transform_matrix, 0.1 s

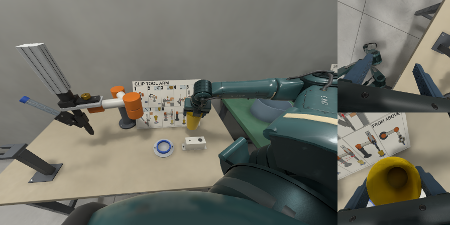R 390 -401 175, 31 -27 -91, -66 -75 0, 80. L 349 380 295, 0 0 -100, 94 -33 0, 78. Base. Head -34 41. Camera 99 -47 567, 63 -42 -65, -56 -83 0
right matrix: 0.680 -0.665 0.310 0.390 -0.605 -0.747 -0.275 -0.401 0.414 -0.001 -0.910 0.175; gripper: 0.080
left matrix: 0.331 0.944 0.004 0.349 0.944 -0.331 -0.004 0.380 -0.003 0.005 -1.000 0.295; gripper: 0.078
base: 0.000 0.000 0.000
head: -0.592 0.712

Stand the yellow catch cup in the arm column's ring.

right matrix: 0.651 -0.700 0.294 0.399 -0.638 -0.714 -0.287 -0.342 0.411 -0.001 -0.912 0.166; gripper: 0.075
left matrix: 0.331 0.944 0.003 0.350 0.944 -0.331 -0.005 0.380 -0.004 0.005 -1.000 0.295
head: -0.590 0.712
